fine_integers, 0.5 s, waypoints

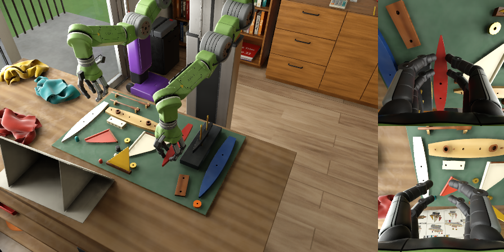R 543 -238 179, -1 0 -100, -1 100 0, 30, tips 18 -23 147, 18 23 146, -18 23 146, -18 -22 147. L 603 136 77, 1 0 -100, 2 -100 0, 15, tips 19 15 146, 18 -16 146, -18 -21 146, -18 20 146. Base. Camera 1243 534 935, -65 -32 -69, -45 89 1
54286,-23810,17852,85,-31320,-19,2973,1845,-2278,14666,1842,2295,14629,-1842,2286,14627,-1842,-2229,14685,60303,13640,7695,-31413,-312,-151,1492,1863,1471,14594,1842,-1621,14590,-1842,-2053,14622,-1842,2012,14624,0,0,0

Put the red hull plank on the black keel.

54220,-23795,17901,84,-31341,-10,2973,1845,-2278,14670,1842,2261,14622,-1842,2253,14619,-1842,-2220,14689,50886,16853,20386,-31464,-166,-18,46,1858,-730,13495,1842,1580,12891,-1842,1347,12923,-1842,-1390,12925,-4,1,0
